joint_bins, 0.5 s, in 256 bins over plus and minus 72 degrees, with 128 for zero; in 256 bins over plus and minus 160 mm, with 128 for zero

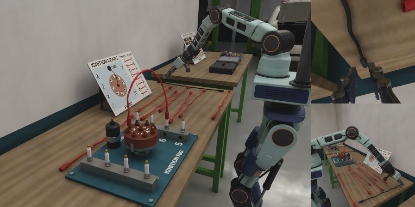R joints 29 66 -13 72 91 30 74, 714 -367 881, 70 -4 -71, 5 100 0, 24. Torso joints 417. Base. Camera 53 1239 1328, 39 -85 -36, -91 -42 0

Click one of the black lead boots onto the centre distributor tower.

122 145 119 99 109 130 162 44 128 128 128 128
